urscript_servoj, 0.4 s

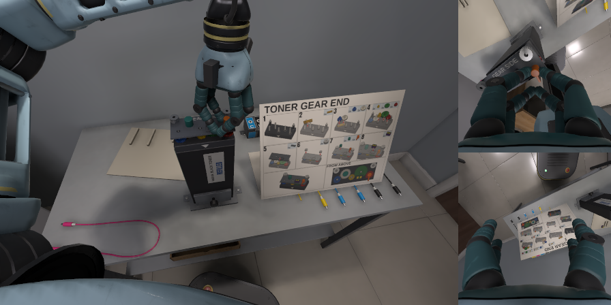R joints 158 49 -116 94 -45 115 135, 362 -250 495, 0 0 -100, 0 100 0, 112, tips 19 -66 131, 19 66 131, -19 66 131, -19 -66 131. L joints 116 34 -89 104 -58 103 -29, 378 97 339, -14 3 -99, -21 -98 0, 7, tips 18 12 130, 19 -11 131, -19 -4 131, -19 7 131. Torso joints 622. Base. Camera 125 18 595, 59 15 -79, 25 -97 0
servoj([2.7571, 0.8507, -2.0222, 1.6398, -0.7866, 2.0032, 2.3592]) # right
rq_move(0) # right
set_thumb([0.019, -0.066, 0.131]) # right
set_index([0.019, 0.066, 0.131]) # right
set_middle([-0.019, 0.066, 0.131]) # right
set_ring([-0.019, -0.066, 0.131]) # right
servoj([2.0214, 0.5958, -1.5562, 1.8131, -1.0174, 1.8056, -0.4989]) # left
rq_move(238) # left
set_thumb([0.018, 0.012, 0.130]) # left
set_index([0.019, -0.011, 0.131]) # left
set_middle([-0.019, -0.004, 0.131]) # left
set_ring([-0.019, 0.007, 0.131]) # left
set_torso([0.622])
set_base([0.000, 0.000, 0.0000])

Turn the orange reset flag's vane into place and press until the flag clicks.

servoj([2.0000, 0.5880, -1.5316, 1.8110, -1.0422, 1.8372, -0.6669]) # left
rq_move(255) # left
set_thumb([0.018, 0.006, 0.128]) # left
set_index([0.019, -0.002, 0.127]) # left
set_middle([-0.019, 0.005, 0.126]) # left
set_ring([-0.019, -0.002, 0.126]) # left
